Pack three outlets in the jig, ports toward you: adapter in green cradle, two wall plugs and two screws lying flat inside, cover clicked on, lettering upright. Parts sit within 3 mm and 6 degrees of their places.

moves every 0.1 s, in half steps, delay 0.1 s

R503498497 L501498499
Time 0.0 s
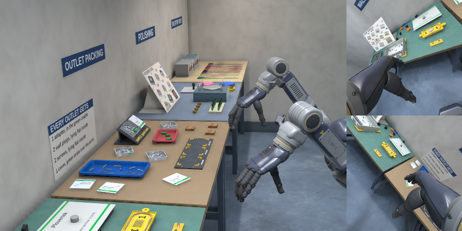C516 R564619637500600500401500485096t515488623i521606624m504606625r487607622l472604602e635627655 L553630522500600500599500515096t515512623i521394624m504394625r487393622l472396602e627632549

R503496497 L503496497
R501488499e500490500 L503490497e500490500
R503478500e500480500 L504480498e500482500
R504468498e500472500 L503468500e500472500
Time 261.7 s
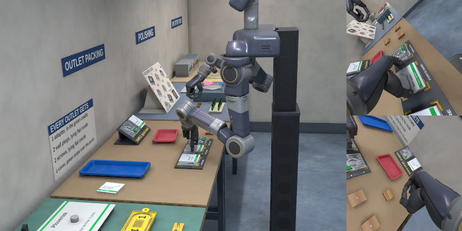C516 R521642832500600500405500469000t517539606i519551607m506543569r490541561l479540555e613620823 L516675742500600500483500402074t514497625i523407625m506407625r490460564l478461557e561650668

L501502496t501505499i500501500
L499488494500496500500t501504500l500500501
Rt500502499 L494460491500492500500
L474456472500474500500t500498500
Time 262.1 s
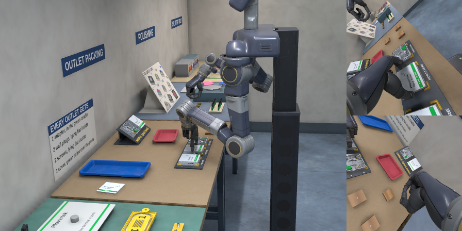C516 R521642832500600500405500469000t517539606i519551607m506543569r490541561l479540555e613620823 L515673741500600500485500401081t515503624i523407625m506407625r490460566l478461559e561650668

L446476441500444500500t500497500
L428494420500424500500t500497500
L420500414500418500500
L420500414500418500500
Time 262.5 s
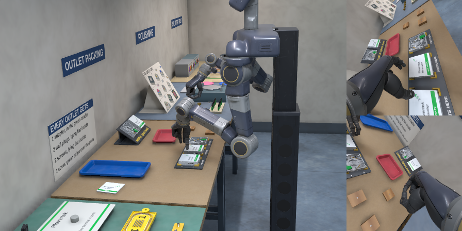C516 R521642832500600500405500469000t517539605i519551607m506543569r490541561l479540555e613620823 L503669728500600500528500404078t516500624i523407625m506407625r490460566l478461559e565650666

L421500415500418500500
L421500415500418502500
L420500414498418502500
L421500415498418500500
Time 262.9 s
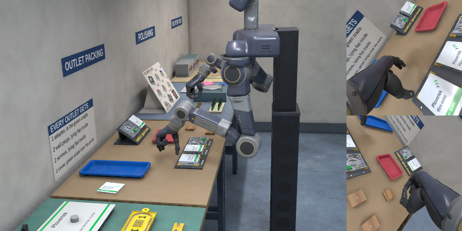C516 R521642832500600500405500469000t517539605i519551607m506543569r490541561l479540555e613620823 L485669710500600500579500439078t516500624i523407625m506407625r490460566l478461559e569649666

L419500416500418500500
L419500416500418502500
L419500416498416500500
L420500414498416500500
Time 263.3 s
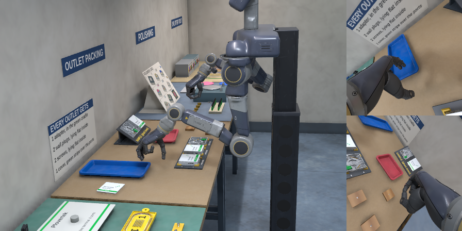C516 R521642832500600500405500469000t517539605i519551607m506543569r490541561l479540555e613620823 L465669689501600501600499505078t516500624i523407625m506407625r490460566l478461559e559650671

L421498415498418500500
L419498416498418500500e411488544
L419498416498416500500
L421500419500418500500
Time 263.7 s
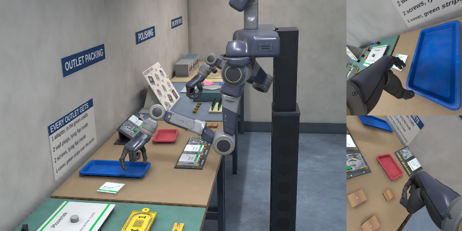C516 R521642832500600500405500469000t517539605i519551607m506543569r490541561l479540555e613620823 L449669672500600501582499557078t516500624i523407625m506407625r490460566l478461559e546649677

L423498417498420500500
L433498429498432500500
L449498447498448500500
L469498467498466500500
